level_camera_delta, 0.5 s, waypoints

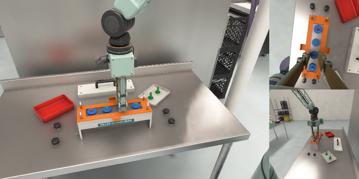R -50 526 655, 0 100 0, -22 0 98, 36. Base. Camera 1505, 1 57 82, 100 -1 0

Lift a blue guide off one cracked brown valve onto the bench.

R499451515500500500464 B500500500
